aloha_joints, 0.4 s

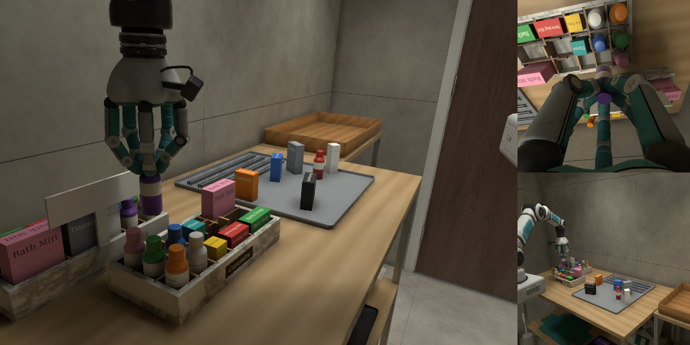R joints -24 52 59 0 69 8, 695 286 188, 0 0 -100, 96 28 0, 15, tips 0 -14 146, 14 -5 146, 10 13 146, -9 13 146, -14 -5 146. Torso joints 721. Base. Camera 377 707 354, 32 -89 -32, -94 -35 5
[-0.422, 0.912, 1.033, 0.000, 1.196, 0.139, 0.10, 0.000, -0.014, 0.146, 0.014, -0.005, 0.146, 0.010, 0.013, 0.146, -0.009, 0.013, 0.146, -0.014, -0.005, 0.146, 0.721, 0.000, 0.000, 0.000]

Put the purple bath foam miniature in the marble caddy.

[-0.419, 0.952, 1.058, 0.008, 1.133, 0.124, 0.00, 0.000, 0.001, 0.137, -0.006, 0.002, 0.132, -0.004, -0.004, 0.132, 0.003, -0.004, 0.132, 0.007, 0.002, 0.132, 0.721, 0.000, 0.000, 0.000]
